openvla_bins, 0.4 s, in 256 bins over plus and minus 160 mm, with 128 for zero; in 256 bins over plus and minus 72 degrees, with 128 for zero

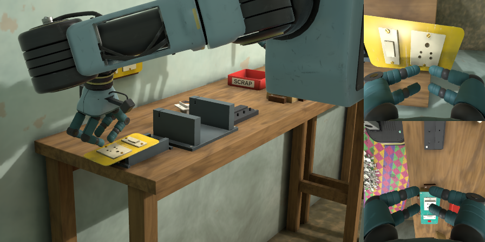R 264 -176 1501, 0 95 31, -79 -19 59, 14, tips 19 -15 109, 19 15 109, -19 15 109, -19 -15 110. L -173 50 1158, -5 91 42, -61 31 -73, 13, tips 19 15 109, 19 -15 109, -19 -15 109, -19 14 109. Base. Camera 434, 0 -95 -31

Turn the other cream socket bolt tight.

128 128 128 128 128 128 31 128 128 128 128 128 128 128 128 128 128 128 128 127 133 128 127 115 124 29 128 128 128 128 128 128 128 128 128 128 128 128 128 128 128
